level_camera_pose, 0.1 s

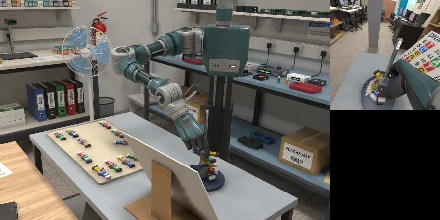R 141 491 1001, 40 91 12, 30 0 -95, 13, tips 16 28 124, 15 66 125, 7 45 63, -10 43 56, -22 42 51. Base. Camera 1457, 1 33 94, 100 -2 0
R535623500540591512530500405013t500500500i500500500m500500500r500500500l500500500 B500500500

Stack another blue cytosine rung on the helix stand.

R535623500540591512530499405000t500501500i500499500l501499501
